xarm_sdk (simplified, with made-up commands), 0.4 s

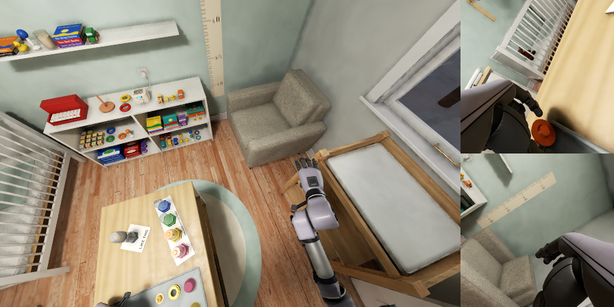R 408 -369 1163, 42 -38 -82, 89 2 45, 96, tips 15 -12 123, 26 105 124, 5 106 125, -16 106 122, -40 102 103. L 43 594 815, -24 17 -96, -38 -92 -6, 32, tips 15 -15 124, 23 -79 126, 5 -44 74, -11 -40 66, -27 -38 60. Base. Camera 224 -12 1800, 48 -9 -87, -19 -98 0
right.set_servo_cartesian([408.0, -369.4, 1162.9, 151.3, 20.4, 80.4])
right.set_gripper_position(850)
right.move_thumb(15.0, -12.1, 123.1)
right.move_index(25.9, 105.4, 124.4)
right.move_middle(5.0, 106.3, 125.3)
right.move_ring(-16.1, 106.2, 121.7)
right.move_little(-39.7, 102.0, 103.2)
left.set_servo_cartesian([43.5, 593.8, 815.3, -176.3, 16.8, -21.6])
left.set_gripper_position(280)
left.move_thumb(15.0, -14.6, 124.2)
left.move_index(23.4, -78.7, 125.6)
left.move_middle(5.0, -43.8, 74.1)
left.move_ring(-11.3, -40.0, 66.1)
left.move_little(-27.1, -37.6, 59.5)
base.move(0.0, 0.0, 0.0)

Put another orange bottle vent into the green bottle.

left.set_servo_cartesian([44.6, 593.7, 814.3, -176.2, 16.3, -22.0])
left.set_gripper_position(196)
left.move_thumb(15.0, -21.2, 124.2)
left.move_index(23.1, -70.8, 125.6)
left.move_middle(5.0, -44.1, 74.0)
left.move_ring(-11.3, -40.1, 66.1)
left.move_little(-26.9, -38.1, 59.3)
